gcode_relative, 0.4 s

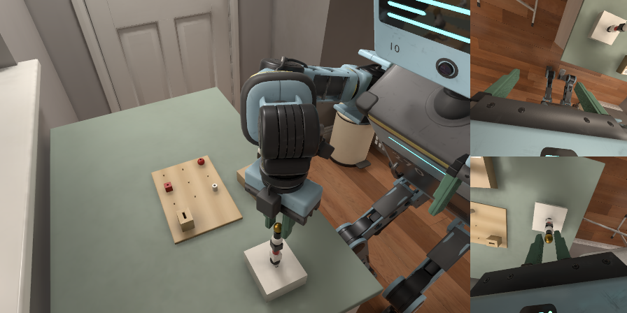R 571 0 162, -1 0 -100, -35 94 0, 23. L 420 206 278, 0 0 -100, 0 -100 0, 110. Base. Camera 778 251 617, -34 -66 -67, -88 48 -3

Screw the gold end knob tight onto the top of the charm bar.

T1 G91 G1 X-0.1 Y0.1 Z0.1 A0.0 B-0.1 C-3.4 S0.0
